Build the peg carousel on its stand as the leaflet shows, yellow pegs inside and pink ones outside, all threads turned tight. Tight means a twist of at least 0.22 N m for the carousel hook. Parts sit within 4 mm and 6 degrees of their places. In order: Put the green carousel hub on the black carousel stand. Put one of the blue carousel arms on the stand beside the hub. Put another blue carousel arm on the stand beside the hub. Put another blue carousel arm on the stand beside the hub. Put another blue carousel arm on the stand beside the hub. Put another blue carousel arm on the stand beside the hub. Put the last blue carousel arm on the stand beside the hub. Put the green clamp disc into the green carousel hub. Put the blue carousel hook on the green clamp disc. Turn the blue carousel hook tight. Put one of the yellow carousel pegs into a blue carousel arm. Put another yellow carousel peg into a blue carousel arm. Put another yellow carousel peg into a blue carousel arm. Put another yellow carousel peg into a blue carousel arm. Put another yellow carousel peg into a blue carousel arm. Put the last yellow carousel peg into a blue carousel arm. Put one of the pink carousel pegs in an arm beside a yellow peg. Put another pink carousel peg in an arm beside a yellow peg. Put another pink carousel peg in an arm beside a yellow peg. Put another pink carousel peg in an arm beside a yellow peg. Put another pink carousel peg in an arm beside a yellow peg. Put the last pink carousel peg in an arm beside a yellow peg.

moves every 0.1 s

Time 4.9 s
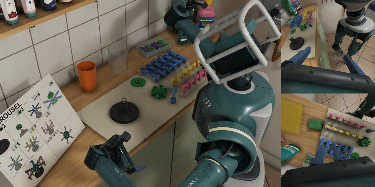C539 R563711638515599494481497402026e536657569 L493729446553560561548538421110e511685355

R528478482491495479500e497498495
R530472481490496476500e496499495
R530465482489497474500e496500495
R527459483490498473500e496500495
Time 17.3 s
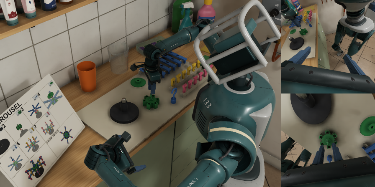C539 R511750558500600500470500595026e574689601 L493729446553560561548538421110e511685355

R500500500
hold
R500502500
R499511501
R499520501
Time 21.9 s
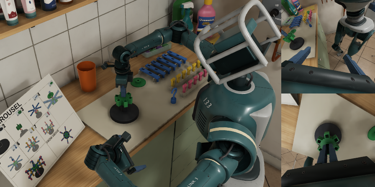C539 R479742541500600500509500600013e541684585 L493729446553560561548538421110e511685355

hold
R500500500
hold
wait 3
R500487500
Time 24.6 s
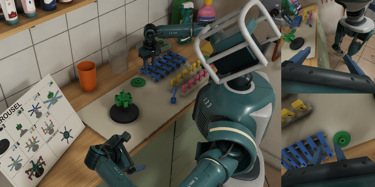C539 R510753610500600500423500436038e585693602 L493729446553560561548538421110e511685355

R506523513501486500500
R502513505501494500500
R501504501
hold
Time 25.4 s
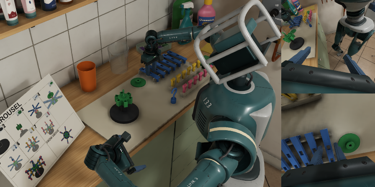C539 R511763613500600501432501426038e585695602 L493729446553560561548538421110e511685355

R499513500
R500508500
hold
hold
R500500500500500500462
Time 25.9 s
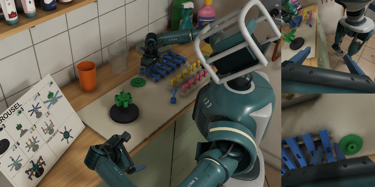C539 R511766613500600501432500426038e584695602 L493729446553560561548538421110e511685355

hold
hold
hold
hold
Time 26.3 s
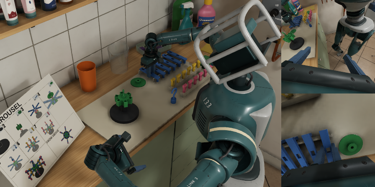C539 R511766613500600501432500426021e584695602 L493729446553560561548538421110e511685355

hold
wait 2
R500488500
R499474499500499500500e504492501
R495464494500498500500e500491501
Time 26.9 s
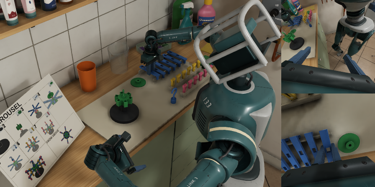C539 R511760613500600501433500426021e585694602 L493729446553560561548538421110e511685355

R490459487500497500500e494491499
R483455479500496500500e487489498
R478455473500494500500
R475459468500493499500
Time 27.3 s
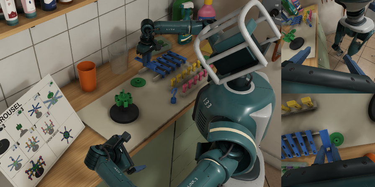C539 R504741604499600501438500422021e580689602 L493729446553560561548538421110e511685355

R472464464499492499500
R469474461499491500500
R466482457500491501500
R464491455500490500500
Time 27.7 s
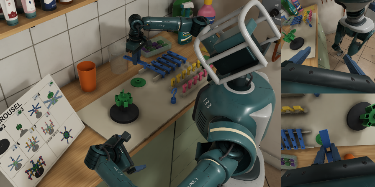C539 R491728587500600501449501414021e565684598 L493729446553560561548538421110e511685355

R463497454500489500500
R463500454500490500500
R464500454500490501500
R464500454500490501500e462493473
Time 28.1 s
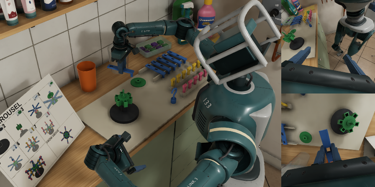C539 R474728566500600501463501407021e546682589 L493729446553560561548538421110e511685355

R464502455500490501500
R468510460500491501500
R475520468500493500500
R485524481500496500500
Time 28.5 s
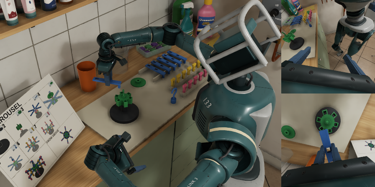C539 R462731549500600501475501403021e531683575 L493729446553560561548538421110e511685355

R494523493500498501500
R499514499
hold
hold
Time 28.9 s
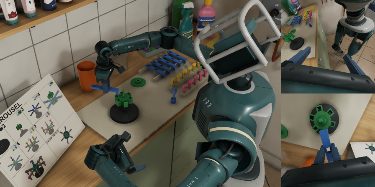C539 R459739546499600501478501402021e529686574 L493729446553560561548538421110e511685355

hold
hold
R500500501
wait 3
R500500500501500499500
R499501500
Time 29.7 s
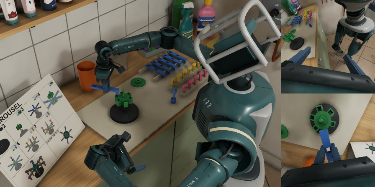C539 R459739546500600501478501403021e529686574 L493729446553560561548538421110e511685355

R499504500
R500508500
R500513500
R500516500
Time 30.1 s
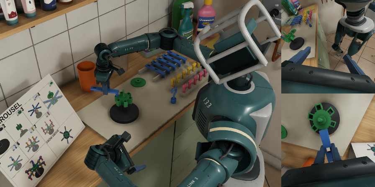C539 R459742546500600502478502403021e529687574 L493729446553560561548538421110e511685355

R500513500
R500507500
R500503500
hold
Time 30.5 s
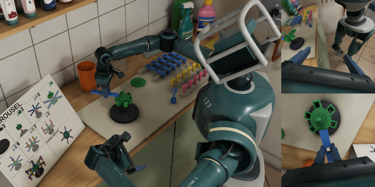C539 R459746546500600502478502403021e529689574 L493729446553560561548538421110e511685355

hold
R500500500500500500517
hold
hold
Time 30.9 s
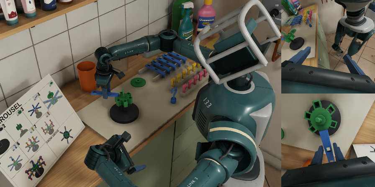C539 R459746546500600502478502403037e529689574 L493729446553560561548538421110e511685355

hold
hold
hold
R500488501
R502475503
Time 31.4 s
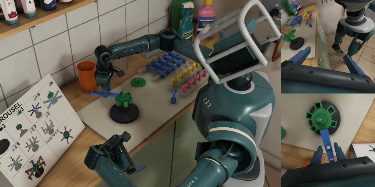C539 R459742546500600502478502403038e529688574 L493729446553560561548538421110e511685355

R510469512500502500500
R519471523500505500500
R528481535500507500500
R535493543500508500500
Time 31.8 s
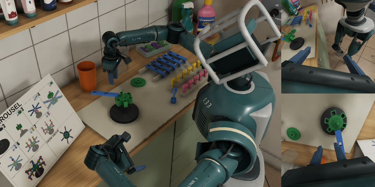C539 R468732559500600502470502405038e537683582 L493729446553560561548538421110e511685355

R537499546499509500500
R537501546499509499500
R537502545500509499500
R538504545500509500500e544503520
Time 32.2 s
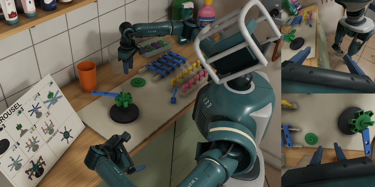C539 R485733579500600501457501410038e556685595 L493729446553560561548538421110e511685355

R537508545500509500500e541504516
R536513544500509499500e539507512
R535519543500509499500e539510510
R535523543500508500500e537509507
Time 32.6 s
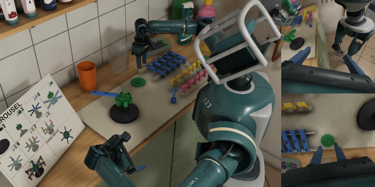C539 R501739599500600501445501417038e574688601 L493729446553560561548538421110e511685355

R535526542500508500500
R533526540500508500500
R532527540500508500500
R529528536500507500500
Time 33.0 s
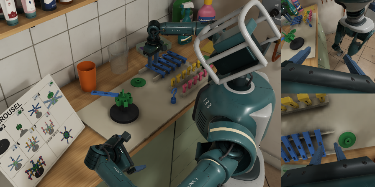C539 R515752617500600500435500424038e589692602 L493729446553560561548538421110e511685355

R521526525500505500500
R511522513501503500500
R504513505
hold
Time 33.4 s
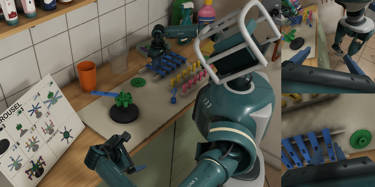C539 R520759622500600501432500426038e592694602 L493729446553560561548538421110e511685355

hold
hold
R498506499
R497512498
R498515499
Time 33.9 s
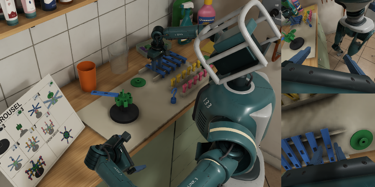C539 R519762622500600501432500426038e591694602 L493729446553560561548538421110e511685355

R499514500
R500508500
R500502500500499500500
hold
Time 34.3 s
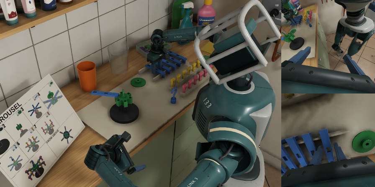C539 R519766622500600501433500426038e590695602 L493729446553560561548538421110e511685355

R500500499500500500462
hold
hold
hold
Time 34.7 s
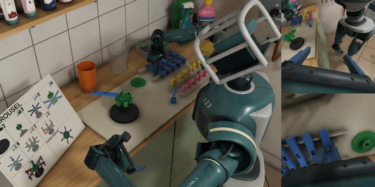C539 R519766622500600501433500426021e590695602 L493729446553560561548538421110e511685355

hold
hold
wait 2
R500487500
R499474499500502500500
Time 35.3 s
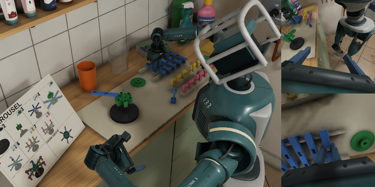C539 R519762622500600501432500426021e591694602 L493729446553560561548538421110e511685355

R497466490500510500500
R495462479499519500500
R492463469499527500500
R490466462500533500500
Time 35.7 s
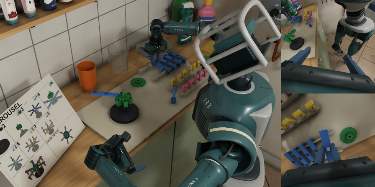C539 R516746611499600501412500453021e592693602 L493729446553560561548538421110e511685355

R489467459500535499500
R490469460499536499500e488490499
R489472460499537500500
R489476460500536500500
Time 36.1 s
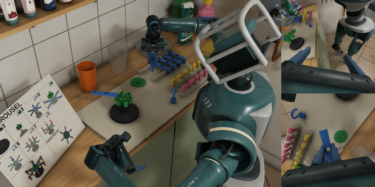C539 R512732593500600501400500506021e587689602 L493729446553560561548538421110e511685355

R490482460500536500500
R490488461500536500500
R490493461499536500500
R489497460499537500500
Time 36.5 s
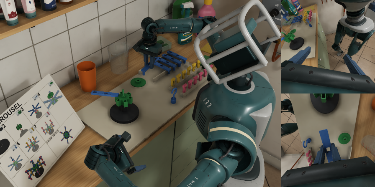C539 R508727575501600500418500558021e578686601 L493729446553560561548538421110e511685355

R489500459500537500500
R490500460500536500500e476491494
R490500460499537501500
R490500461500537501500
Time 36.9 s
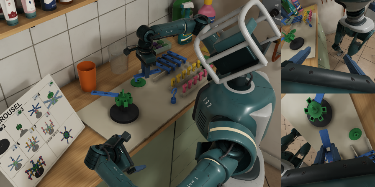C539 R503728557500600500462500592021e568683599 L493729446553560561548538421110e511685355

R489500461500536500500
R489501460499536500500
R491510463499533500500e475494488
R493519469500529500500
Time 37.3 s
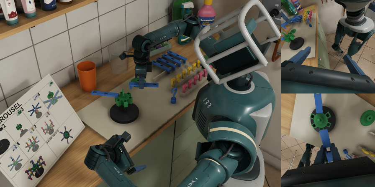C539 R499731541501600500512500599021e555680593 L493729446553560561548538421110e511685355

R495523481500518500500
R498524492500508500500
R500515499
hold
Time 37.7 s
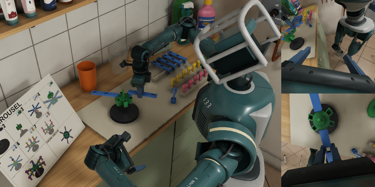C539 R498739537501600500524500597021e551683592 L493729446553560561548538421110e511685355

R500500500
hold
hold
R499500500498499500500
R499500499497499499500
